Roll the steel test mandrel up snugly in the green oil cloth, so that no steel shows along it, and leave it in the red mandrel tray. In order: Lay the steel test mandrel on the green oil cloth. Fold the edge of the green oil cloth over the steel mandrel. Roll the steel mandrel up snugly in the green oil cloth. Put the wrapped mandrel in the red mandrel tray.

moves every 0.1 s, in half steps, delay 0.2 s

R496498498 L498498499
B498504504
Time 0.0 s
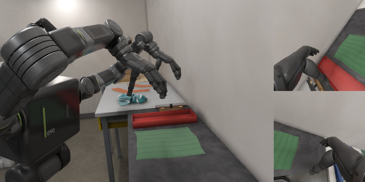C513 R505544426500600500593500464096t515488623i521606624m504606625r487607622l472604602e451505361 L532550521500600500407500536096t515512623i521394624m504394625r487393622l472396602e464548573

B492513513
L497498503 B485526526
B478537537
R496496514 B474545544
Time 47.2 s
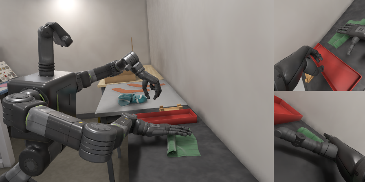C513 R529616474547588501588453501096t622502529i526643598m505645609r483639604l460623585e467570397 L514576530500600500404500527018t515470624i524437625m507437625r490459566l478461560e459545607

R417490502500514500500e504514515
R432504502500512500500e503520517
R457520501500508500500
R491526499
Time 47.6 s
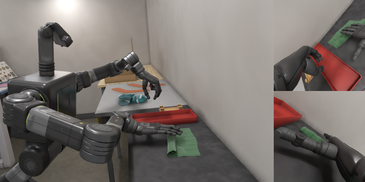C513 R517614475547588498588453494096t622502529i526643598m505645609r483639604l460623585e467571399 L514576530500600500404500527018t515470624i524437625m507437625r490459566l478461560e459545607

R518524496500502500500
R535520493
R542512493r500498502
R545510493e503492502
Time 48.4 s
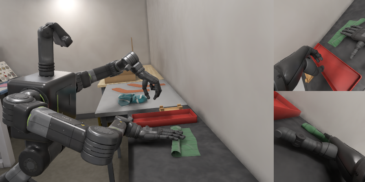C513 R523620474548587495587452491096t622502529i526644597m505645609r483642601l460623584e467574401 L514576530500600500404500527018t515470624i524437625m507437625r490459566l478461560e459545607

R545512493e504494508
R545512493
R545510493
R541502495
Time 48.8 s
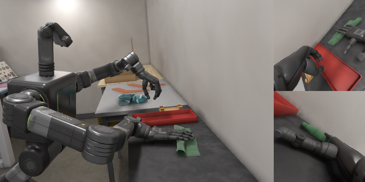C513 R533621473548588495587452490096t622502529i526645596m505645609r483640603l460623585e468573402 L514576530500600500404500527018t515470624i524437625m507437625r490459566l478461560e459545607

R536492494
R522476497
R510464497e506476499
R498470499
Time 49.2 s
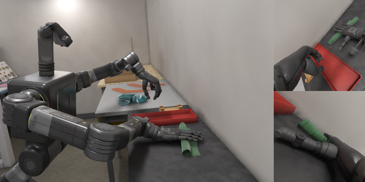C513 R541622472547588496588453491096t622502529i526643598m505645609r483640603l460623585e469572404 L514576530500600500404500527018t515470624i524437625m507437625r490459566l478461560e459545607

Ri500501499r500499500
hold
Rr500499501
Rr500499501
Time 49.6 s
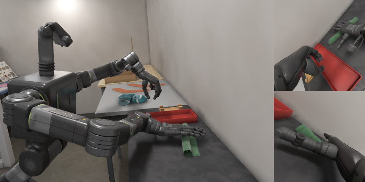C513 R542617472547588496588453491096t622502529i526643598m505645609r483639604l460623585e469569403 L513576530500600500404500527018t515470624i524437625m507437625r490459566l478461560e459545607

hold
hold
R477494501
R453490503
R431486507500502500500
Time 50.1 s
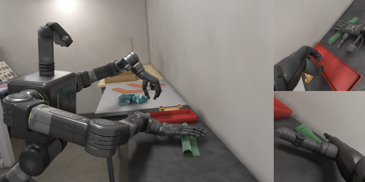C513 R542617472547588496588453491096t622502529i527644597m505645609r483637605l460623585e469569403 L514576530500600500404500527018t515470624i524437625m507437625r490459566l478461560e459545607

R424486506e498500493
R439502505e498504499
R464518501e499512502
R496528499e498516506
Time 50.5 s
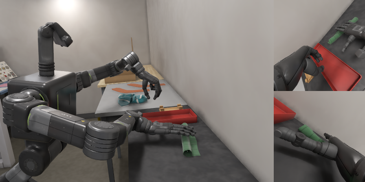C513 R531615473547588495587453490096t622502529i526644597m505645609r483637605l460623585e468570401 L514576530500600500404500527018t515470624i524437625m507437625r490459566l478461560e459545607

R521524495e501510508
R536516494e501504508
R542512493e504500508
R545508493
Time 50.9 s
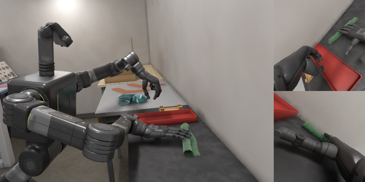C513 R529619473548588495587452490096t622502529i526644597m505645609r483640602l460623585e468572402 L514576530500600500404500527018t515470624i524437625m507437625r490459566l478461560e459545607

R548508493
R548508493
R545506493
R545508493
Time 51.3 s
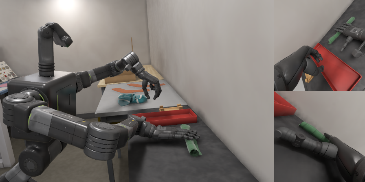C513 R538620472548588494587452490096t622502529i526644597m505645609r483639604l460624584e469571403 L514576530500600500404500527018t515470624i524437625m507437625r490459566l478461560e459545607

R545506493e505496516
R540498492e507490515
R535488493e506488512
R521472495e506486505
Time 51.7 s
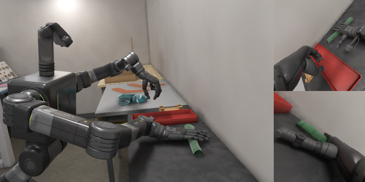C513 R547621471547588495587452490096t622502529i527645596m505645609r483638604l460623585e470571406 L514576530500600500404500527018t515470624i524437625m507437625r490459566l478461560e459545607

R508462499e506480499
R498470499
hold
hold
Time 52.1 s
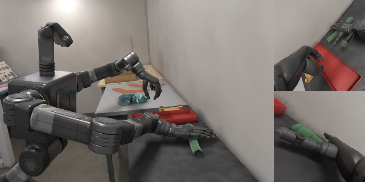C513 R552618470547588495588453490096t622502529i526644597m505645609r483638605l460623585e471568407 L514576530500600500404500527018t515470624i524437625m507437625r490459566l478461560e459545607

hold
hold
R487482488 L515500486500498500500t500503500i500496500m500496500
R474464478 L534502470500496500500t500509500i500491500m500491500
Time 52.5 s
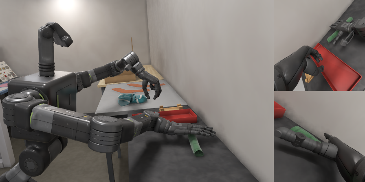C513 R552616470547588495588453490096t622502529i526644597m505645609r483638605l460623585e471567406 L514576530500600500404500527018t515470624i524437625m507437625r490459566l478461560e459545607

R460444463 L557504452500494500500t500514500i500486500m500486500e553490452
R447436454 L571506443501492498500t500514500i500487500m500487500
R440432439500502503500 L583506437501490498500t500509500
R437440430501500506500e462458423 L586510434500490500500i500496500
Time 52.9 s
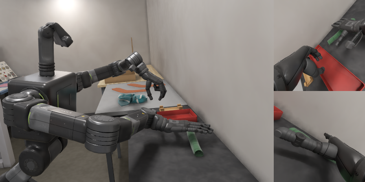C513 R548610467547588495587453490096t622502529i526644597m505645609r483638605l460623585e469565400 L520577525499600499403499525035t515478624i524428625m507428625r490459566l478461560e465544602

R437450420500500507500e453458419 L586510434501490498500
R436456414500500510500e442462416 L585510431501490498500
R438460412500500510500e433470419 L580510425500492497500
R439460411500500510500e425472420 L570514417500492497500
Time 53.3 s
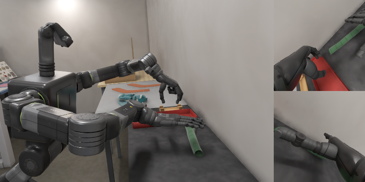C513 R536598453545589495588455489096t622502529i526644597m505645609r483638605l460623585e462557385 L538579512499600500402499518052t515487624i524420625m507420625r490459566l478461560e478544586

R437462410500500510500e417474424 L554518408500494497500
R437464410502500511500e410476430 L539524399500496497500
R439462411502500511500e402478434 L522526395
R440462412500500510500e399484441 L509532395
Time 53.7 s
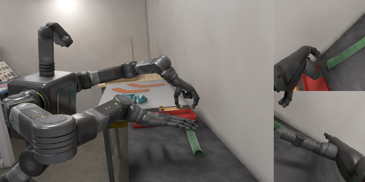C513 R523591435539592496591460489096t622502529i526644597m505645609r483638605l460623585e446551369 L552582496499600500401499513052t515487624i524420625m507420625r490459566l478461560e487544566

R445466420501500508500e403486454 L502536405
R449470428501500508500 L499544420
R460474446500500507500 L499540447
R473480463 L497534470
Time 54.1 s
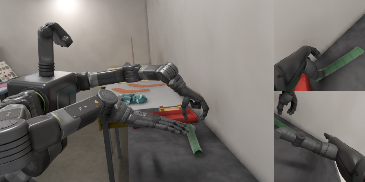C513 R511584417533594497594467489096t622502529i526644597m505645609r483638605l460623585e426547356 L555589475500600500401500512052t515487624i524420625m507420625r490459566l478461560e491546546

R486490482 L498518489
L498506499
hold
hold
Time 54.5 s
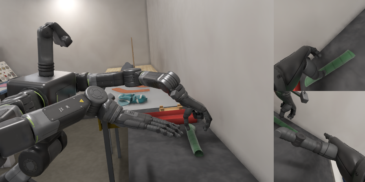C513 R505581409530595497595469489096t622502529i526644597m505645609r483638605l460623585e415547353 L555595467500600500401500512052t515487624i524420625m507420625r490459566l478461560e491550539

hold
hold
hold
R498496506 L498496506
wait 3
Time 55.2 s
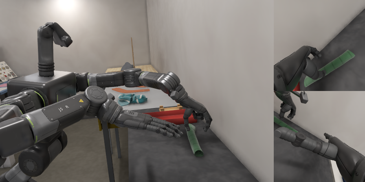C513 R505581409530595497595470489096t622502529i526644597m505645609r483638605l460623585e415547353 L555596467500600500401500512052t515487624i524420625m507420625r490459566l478461560e491550539

R499498502 L489498505500496500500
L481498509500494500500
L477498511500494500500
L481496509500496500500
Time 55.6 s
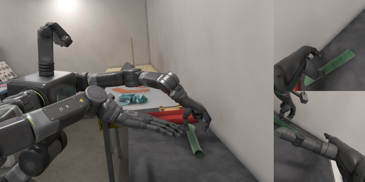C513 R505581409530595497595470489096t622502529i526644597m505645609r483638605l460623585e415547353 L554596467500600500401500511052t515487624i524420625m507420625r490459566l478461560e491550540

hold
hold
hold
L498498503
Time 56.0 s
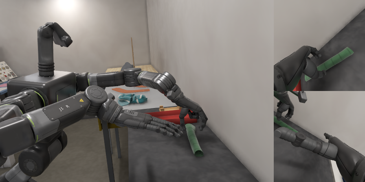C513 R505581409530595497595470489096t622502529i526644597m505645609r483638605l460623585e415547353 L551595468500600500400500508052t515487624i524420625m507420625r490459566l478461560e491550542

hold
hold
L499516504
L501532508
L500542510499500502500e501518506
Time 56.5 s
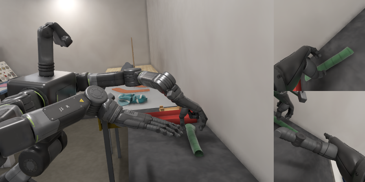C513 R505581409530595497595470489096t622502529i526644597m505645609r483638605l460623585e415547353 L551596468500600500400500509052t515487624i524420625m507420625r490459566l478461560e491550542

L500536507
L498532503
L497528500
L497518500
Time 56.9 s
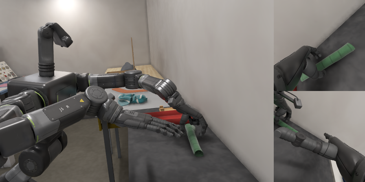C513 R505581409530595497595470489096t622502529i526644597m505645609r483638605l460623585e415547353 L552604470499600500400499508052t515487624i524420625m507420625r490459566l478461560e491553543

hold
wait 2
Lt500494500i500505500m500505500
hold
Lt500494500i500505500
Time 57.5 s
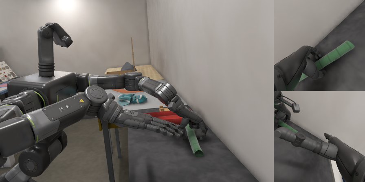C513 R505581409530595497595470489096t622502529i526644597m505645609r483638605l460623585e415547353 L551607469500600500400500509052t515487624i524420625m507420625r490459566l478461560e491555543

Lt500496500i500505500m500504500
Lt500497500i500505500m500504500
Lt500497500i500505500m500504500
Lt500497500i500505500m500504500
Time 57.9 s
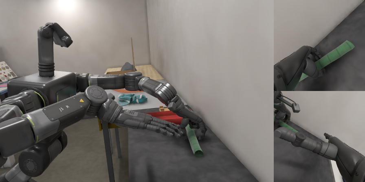C513 R505581409530595497595470489096t622502529i526644597m505645609r483638605l460623585e415547353 L551607469499600500400499509040t515480624i524426625m507425625r490459566l478461560e491556543

Lt500496500i500505500m500504500
Lt500496500i500505500m500504500
Lt500496500i500506500m500504500
Lt500496500i500506500m500504500
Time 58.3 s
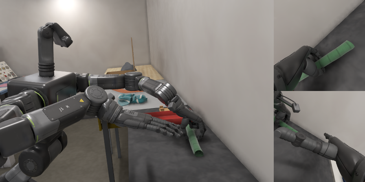C513 R505581409530595497595470489096t622502529i526644597m505645609r483638605l460623585e415547353 L551607469499600500400499509030t515477624i524432626m507431625r490459566l478461560e491555543

Lt500495500i499507499m500504500
Li499509499m500505500
Lt500498500i499504499m500505500
Lm500506500
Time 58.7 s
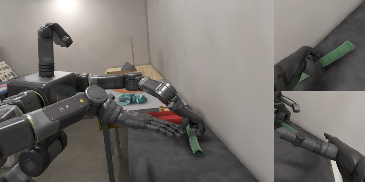C513 R505581409530595497595470489096t622502529i526644597m505645609r483638605l460623585e415547353 L552607469500600500400500508026t515476625i524435626m507434625r490459566l478461560e491555543

Lt500497499m500507499
Lt500494499i500504499m499503499
Lt501483496i499509497m499507496r500500499l500500499
Lt502471492i498514496m499512494r500500497l501500497
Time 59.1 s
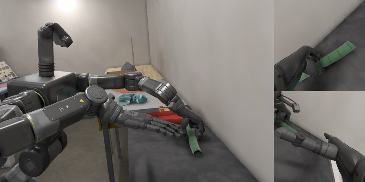C513 R505581409530595497595470489096t622502529i526644597m505645609r483638605l460623585e415547353 L552607469500600500400500508026t515478625i524437626m507437627r490459566l478461560e491555543

Lt504464487i497518493m499517492
L499488502r500500497l501499497
L499470502r500500497l501500498
L499454502l500500498
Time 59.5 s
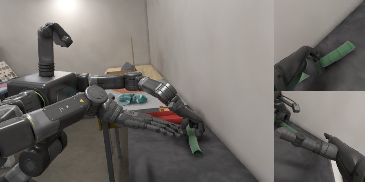C513 R505581409530595497595470489096t622502529i526644597m505645609r483638605l460623585e415547353 L551607469499600500400499508024t515476625i524438626m507437626r490459563l479461557e491555543

L499446502t504464486i497518493r500500497l500500498
R496496502500500500500 L498450503l500500498
Lt504463486r499499497l500499498
Lm499517492l500499498
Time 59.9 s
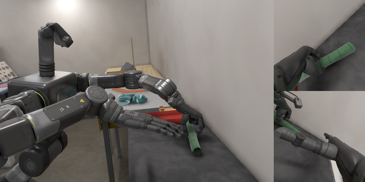C513 R505581409530595497595470489096t622502529i526644597m505645609r483638605l460623585e415547353 L552601469499600500400499508023t515476625i525438626m506437626r491460560l479460554e491553543

L499494502i496519493
Lr500499498l500499499
Ll500499499
Lr500499499
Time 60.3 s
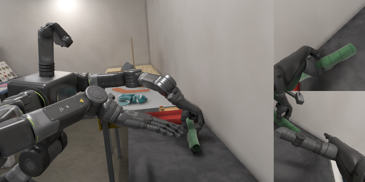C513 R505581409530595497595470489096t622502529i526644597m505645609r483638605l460623585e415547353 L552599470499600500400499508023t515476625i526438626m507437626r490459557l479459552e491551543

Lm499518492r500499499
hold
hold
hold
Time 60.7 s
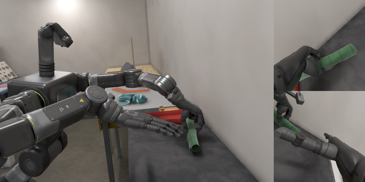C513 R505581409530595497595470489096t622502529i526644597m505645609r483638605l460623585e415547353 L552598469500600500400500509023t515476625i526438626m507437626r490458556l478458551e491551543

Lm497518492
hold
hold
hold
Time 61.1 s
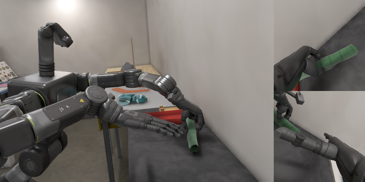C513 R505581409530595497595470489096t622502529i526644597m505645609r483638605l460623585e415547353 L552598469500600500400500508023t515476625i526439626m508437626r490457556l478458551e491551543

L498474503
L498454503e498476499
L496430505498502499500e499464502
L493422512498506499500e499462509
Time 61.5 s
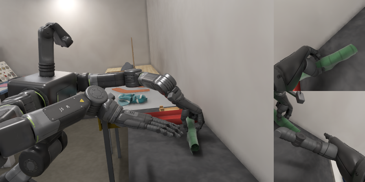C513 R505581409530595497595470489096t622502529i526644597m505645609r483638605l460623585e415547353 L552596470499600500400499508023t515476625i526439626m508437626r490457556l478458551e491551543

L485430534500520500500e495472544
L477448555500536500500e492486579
L472472569499544502500e489502593
L471484570499546502500e482510596
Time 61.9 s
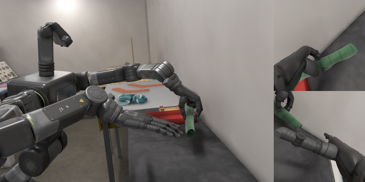C513 R505581409530595497595470489096t622502529i526644597m505645609r483638605l460623585e415547353 L550584473500600500402500518023t515476625i526439626m508438626r490457556l478458551e490544547

L471492568499548502500e478514588
L471494568500548500500e474516583
L469494569500548500500t503462486e471518580
L469492569499546502500e470516572
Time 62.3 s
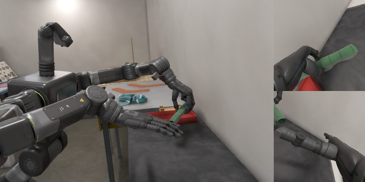C513 R505581409530595497595470489096t622502529i526644597m505645609r483638605l460623585e415547353 L544582487500600500413500549023t516476625i526439626m507437626r490457556l478458551e487546566

L469494569499546502500e469516566
L471492570499546502500e468516558
L471494570500548500500e469516552
L471494568500548500500e470514545
